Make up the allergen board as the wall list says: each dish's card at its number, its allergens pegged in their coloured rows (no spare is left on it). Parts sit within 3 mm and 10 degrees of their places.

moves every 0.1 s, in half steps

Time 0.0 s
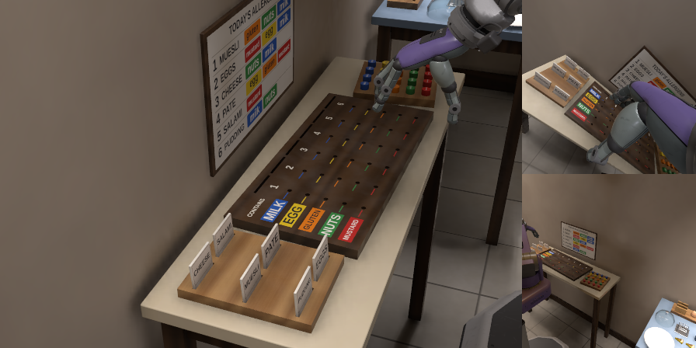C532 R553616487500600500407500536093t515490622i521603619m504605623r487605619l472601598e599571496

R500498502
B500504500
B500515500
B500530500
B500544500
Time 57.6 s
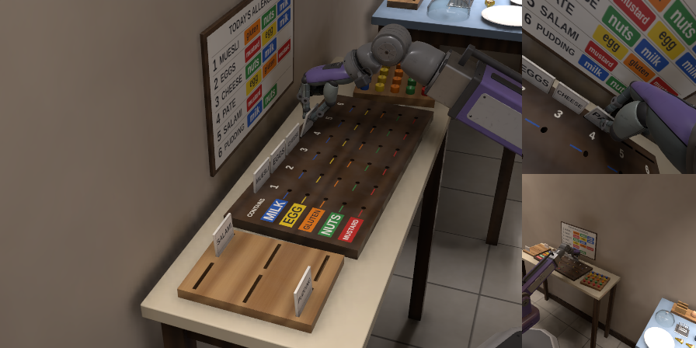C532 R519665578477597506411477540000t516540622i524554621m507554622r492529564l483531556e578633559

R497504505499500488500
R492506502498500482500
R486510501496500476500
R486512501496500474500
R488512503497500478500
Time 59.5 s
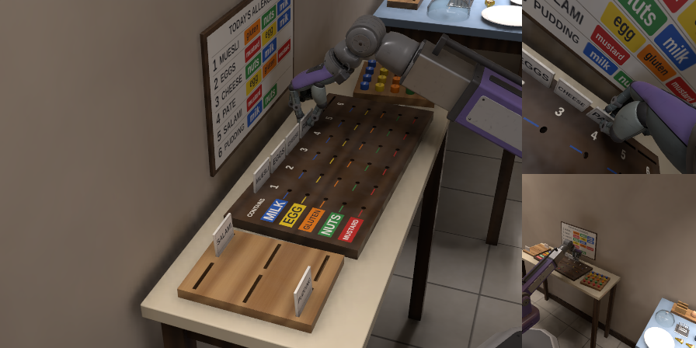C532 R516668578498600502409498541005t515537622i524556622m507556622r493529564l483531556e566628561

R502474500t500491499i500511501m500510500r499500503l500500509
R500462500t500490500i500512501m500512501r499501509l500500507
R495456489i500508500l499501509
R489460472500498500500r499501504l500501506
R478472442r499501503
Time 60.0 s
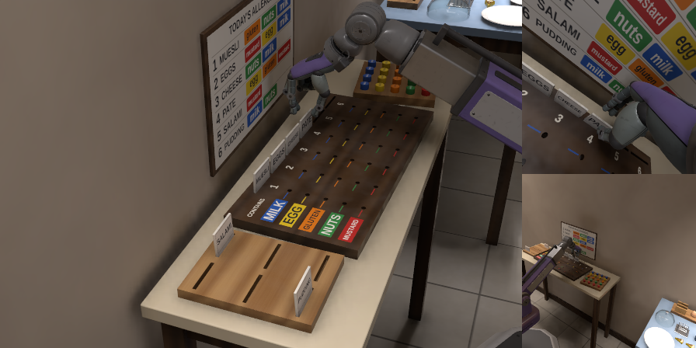C532 R515660576498600502409498541029t515525622i524570623m507570623r492530574l482531566e564622560

R467484415r499501503l500501502
R460494396r500501503l500501502
R456498387498498499500l500501502
R455498381l500501502
R453498382r500500501
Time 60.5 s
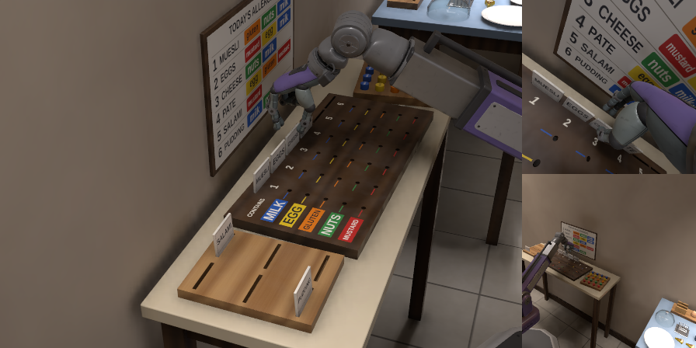C532 R506658552499600502408498540031t515525622i524570623m507570623r492531577l482532569e556620541

R455498383498498500500l500500502
R453498384
R455498383498498500500
R455498383498498500500
R455498383
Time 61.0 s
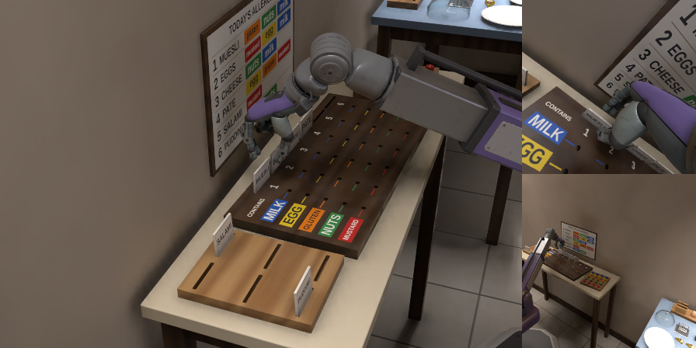C532 R495658524499600502408499539031t515525622i524570623m507570623r491531578l482532571e545619518

R453498384498498500500
R454498386498498500500
R455498383
R457498389498498500500
R461500398
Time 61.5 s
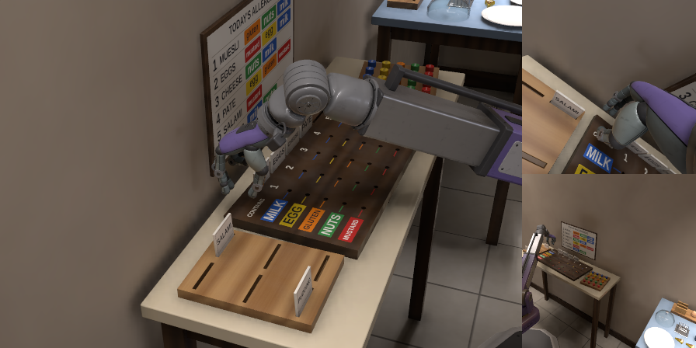C532 R483658496500600501407499537031t515525622i524570623m507570623r491531578l482532571e533618494

R468502417498498500500
R477506438
R487508462
R493508479
hold
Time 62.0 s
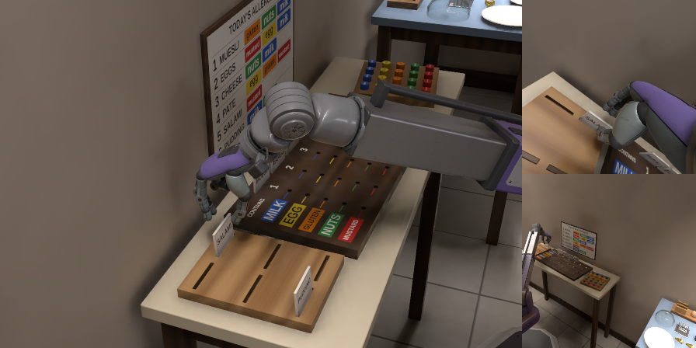C532 R478660482500600500407500537031t515525622i524570623m507570623r491531578l482532571e527619482

hold
R502498501
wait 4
R503502503t500504500i500497500m500496500
R503508503500498498500t500506500i500496500m500494500
R501518504i500496500m500494500
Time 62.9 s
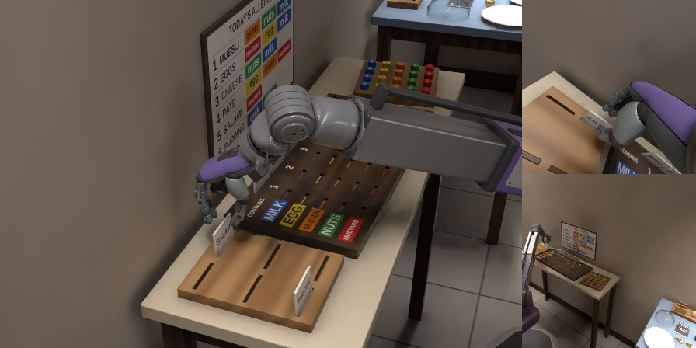C532 R478661482500600500407500536025t515528622i524568623m507567623r491531578l482532571e527620482

R500524502t500505500i500496500m500494500
R502526501t500505500i500496500m500494500
R502524500t500505500i500496500m500494500
R502516500t499505500i500495500m500494500
R502510500t499504499i500495499m500494499
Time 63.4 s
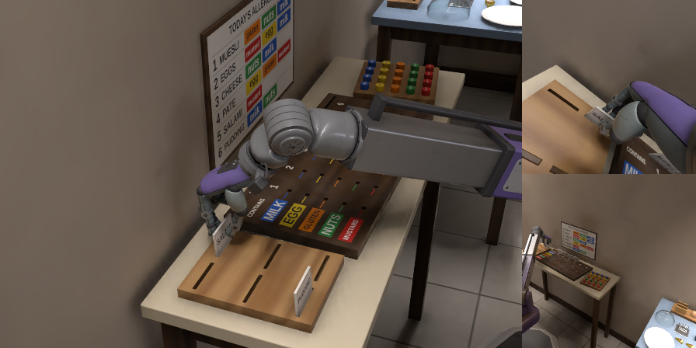C532 R477667482501600500407501536010t515535622i524562623m507558623r491531578l482532571e527625482

R502502501t500505500i500495499m500494500
Rt500504500i500495499m500495500
Rt500499500i500498500m499500500
Ri500497499
Rt500502499i499499500m500497499
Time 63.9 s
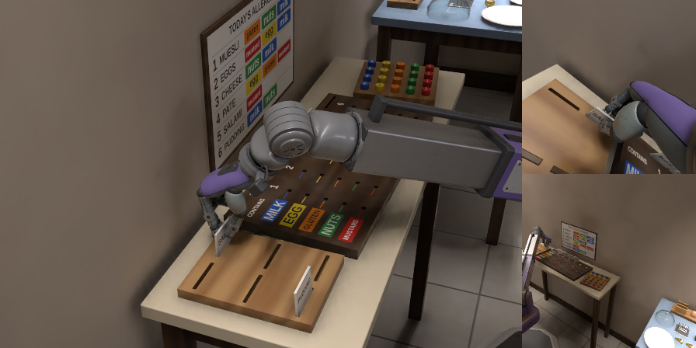C532 R477668482501600500407501536003t515537622i524556622m506554624r491531578l482532571e527626482

Rt501508498i499497499m500494498r500500498l501500499
Rt501513496i499495499m500492497r500499496l501499496
Rt502516494i499494498m499491496l502499496
Rr500499496l502499496
Rr500499496l502500496
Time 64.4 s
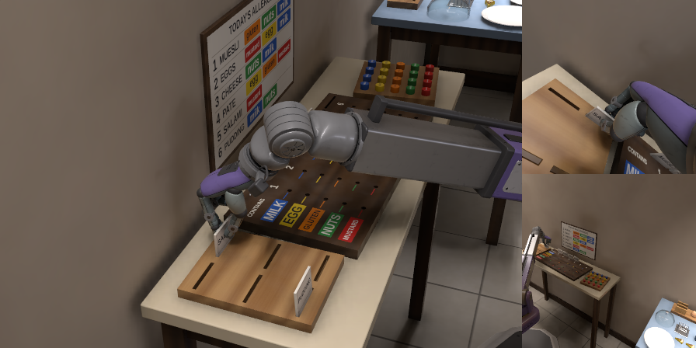C532 R477668482501600500407501536000t515539622i524554621m507553623r492530575l483531566e527626483

Rr500499496l501500496
Rm499491495r500499496l501499496
Rr500499496l501499496
Rr500499496l501500496
Rr500499496
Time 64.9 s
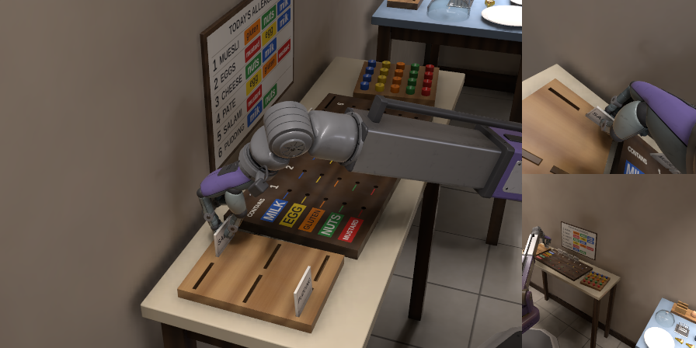C532 R477668482501600500407501536000t515539622i524554621m507553623r492529570l484530560e527626483

Rr500499496
R502496501r500500496l500500499
R502492501
R502488501
R500486502
Rr500500497
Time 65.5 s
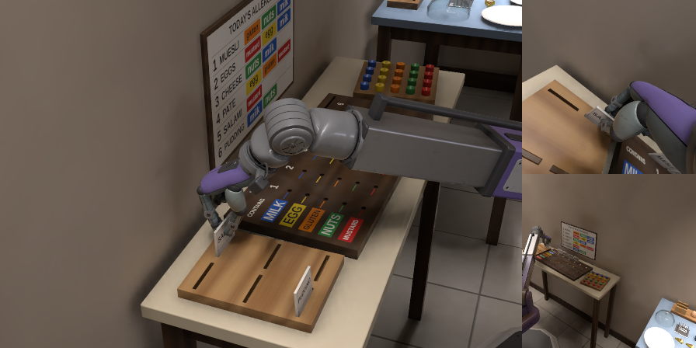C532 R478666482501600500407501536000t515539622i524554621m508553623r492528566l484530557e527624483

hold
hold
R502492500
R502484500
R502466501
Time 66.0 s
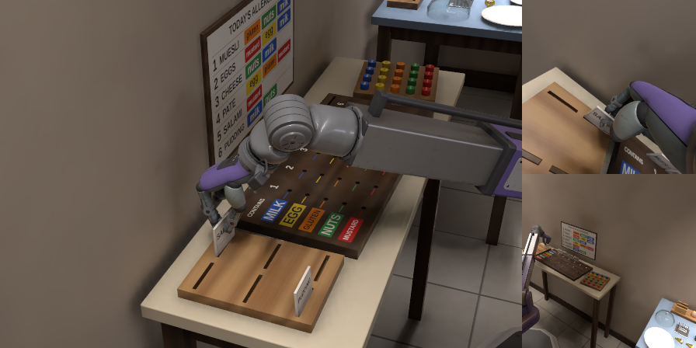C532 R477664482501600500407501536000t515539622i524554621m508553623r492528565l483530557e527623482

R502450501
R503438505
R506438509
R514454532500500502500
R525472554501500504500
